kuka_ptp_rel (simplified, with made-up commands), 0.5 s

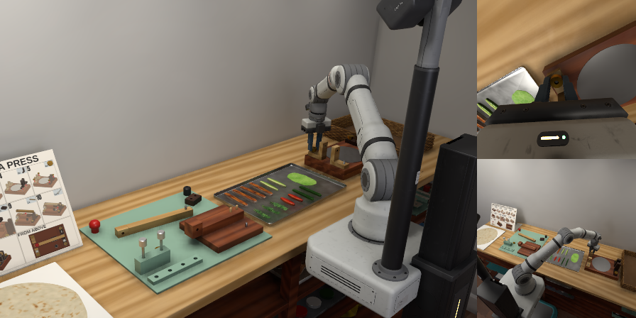R joints 36 57 63 0 60 166, 625 -409 81, 1 -1 -100, -37 -93 0, 25. Torso joints 560. Base. Camera -612 1223 890, 66 -64 -40, -69 -73 4

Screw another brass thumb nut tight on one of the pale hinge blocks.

PTP_REL {A1 0.07, A2 0.12, A3 -0.26, A4 0.22, A5 0.34, A6 0.03}
GRIP(39.7)
